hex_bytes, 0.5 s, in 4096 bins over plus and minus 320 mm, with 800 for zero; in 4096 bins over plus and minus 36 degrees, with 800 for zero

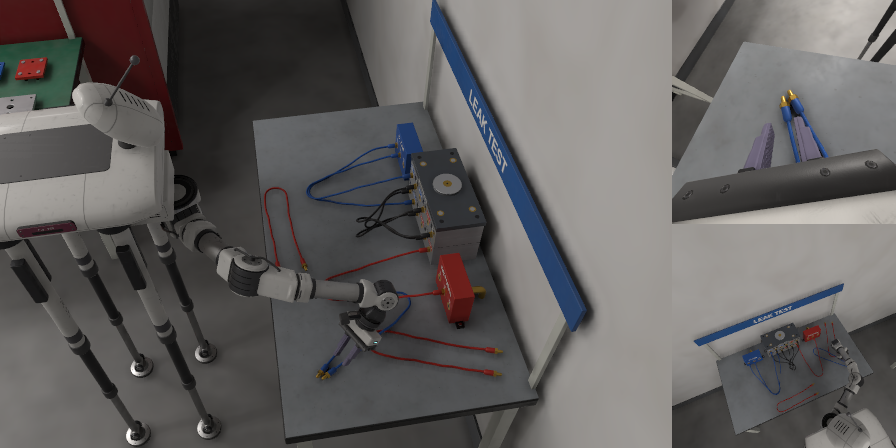R -8 1562 836, -51 77 -40, -62 0 79, 29. Base. Camera 1621, -1 76 64, 100 2 0

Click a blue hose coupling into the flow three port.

7B181C8AC8208017DDCFB800800800
